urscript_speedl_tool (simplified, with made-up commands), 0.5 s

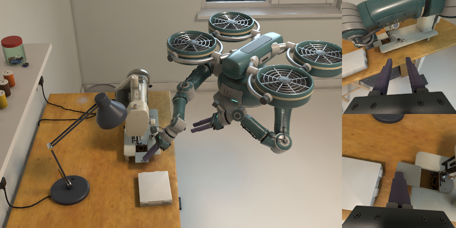R -115 1331 1476, -64 76 -12, -20 -2 98, 0. L 112 1233 1577, -83 52 22, 26 0 97, 34. Camera 1396, 0 59 81, 100 0 0

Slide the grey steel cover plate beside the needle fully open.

right: speedl(in_tool([0.024, -0.001, -0.029, 0.00, 0.00, -0.01]), a=5)
right: rq_move(255)
left: speedl(in_tool([0.000, 0.000, 0.000, 0.00, 0.00, 0.00]), a=5)
left: rq_move(146)
